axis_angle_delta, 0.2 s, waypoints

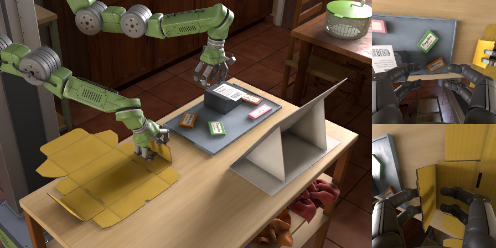R 567 152 39, 0 47 -88, 0 -88 -47, 26, tips 18 -23 131, 18 19 131, -18 19 131, -18 -24 130. L 566 420 190, 0 -14 -99, 1 -99 14, 44, tips 18 30 131, 18 -30 131, -18 -30 131, -18 30 130. Base. Camera 1498 -717 1068, -55 60 -59, 73 69 3

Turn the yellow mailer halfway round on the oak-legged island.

right position: 0.0 0.0 0.0; gripper: 2.4; thumb: 0.0 0.3 0.0; index: 0.0 0.1 0.0; middle: 0.0 0.1 0.0; ring: 0.0 0.2 0.0
left position: 0.0 0.0 0.0; rotation: 0.12 -0.73 -0.67 0.1; gripper: 4.4; thumb: 0.0 0.0 0.0; index: 0.0 0.0 0.0; middle: 0.0 0.0 0.0; ring: 0.0 0.0 0.0
base: 0.0 0.0 0.0
